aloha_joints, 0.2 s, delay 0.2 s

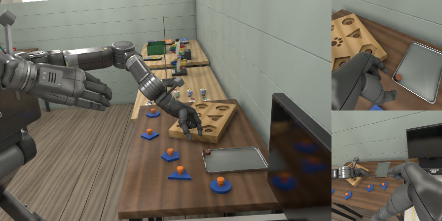R joints 74 44 -32 106 -85 77 -123, 461 -100 1174, -24 74 -63, 96 29 -2, 96, tips 15 -12 123, 21 106 124, 4 106 125, -13 107 122, -28 104 102. L joints 93 48 -102 96 49 -72 142, 606 275 898, 44 -33 -84, -33 -92 19, 29, tips 15 -17 125, 15 -77 126, 7 -44 74, -10 -40 66, -22 -39 59. Torso joints 266. Camera 878 -621 1377, -36 85 -38, 93 35 -8
[1.625, 0.840, -1.774, 1.682, 0.854, -1.262, 2.487, 0.30, 0.015, -0.017, 0.125, 0.015, -0.077, 0.126, 0.007, -0.044, 0.074, -0.010, -0.040, 0.066, -0.022, -0.039, 0.059, 1.283, 0.767, -0.565, 1.854, -1.490, 1.342, -2.139, 1.00, 0.015, -0.012, 0.123, 0.021, 0.106, 0.124, 0.004, 0.106, 0.125, -0.013, 0.107, 0.122, -0.028, 0.104, 0.102, 0.266]

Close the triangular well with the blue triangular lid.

[1.594, 0.692, -1.814, 1.777, 0.655, -1.274, 2.536, 0.30, 0.015, -0.016, 0.125, 0.015, -0.077, 0.126, 0.007, -0.044, 0.074, -0.010, -0.040, 0.066, -0.022, -0.039, 0.060, 1.281, 0.768, -0.565, 1.856, -1.491, 1.340, -2.140, 1.00, 0.015, -0.012, 0.123, 0.021, 0.106, 0.124, 0.004, 0.106, 0.125, -0.013, 0.107, 0.122, -0.028, 0.104, 0.102, 0.266]
